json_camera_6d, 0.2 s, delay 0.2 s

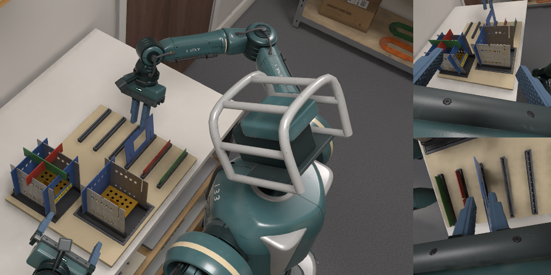R -186 -46 1637, -20 84 51, -86 -40 32, 20. L -283 204 1267, 10 -47 88, 80 56 21, 110. Base. Camera 1416, 13 -62 -78
{"right": {"position": [-0.186, -0.046, 1.637], "rotation": [-0.473, 0.375, -0.798, -0.859, -0.397, 0.323], "gripper": 0.020}, "left": {"position": [-0.283, 0.204, 1.267], "rotation": [0.593, -0.679, -0.432, 0.799, 0.565, 0.208], "gripper": 0.110}, "base": [0.000, 0.000, 0.000]}

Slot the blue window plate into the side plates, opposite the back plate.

{"right": {"position": [-0.186, -0.042, 1.642], "rotation": [-0.474, 0.376, -0.796, -0.859, -0.397, 0.323], "gripper": 0.020}, "left": {"position": [-0.283, 0.204, 1.267], "rotation": [0.593, -0.679, -0.432, 0.799, 0.565, 0.208], "gripper": 0.110}, "base": [0.000, 0.000, 0.000]}
